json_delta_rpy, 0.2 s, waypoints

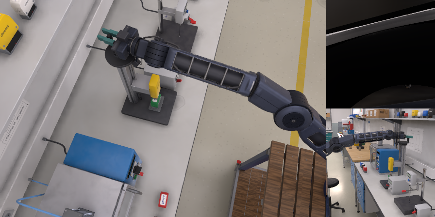R 358 1097 502, 17 98 -8, -98 17 0, 22. Camera -131 709 1241, 34 12 -93, 28 -96 -2

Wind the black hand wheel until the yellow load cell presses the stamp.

{"arm": {"position": {"x": 15.4, "y": -25.4, "z": -1.3}, "rotation": {"roll": -0.1, "pitch": 0.0, "yaw": 0.3}, "grip": 0.17}}
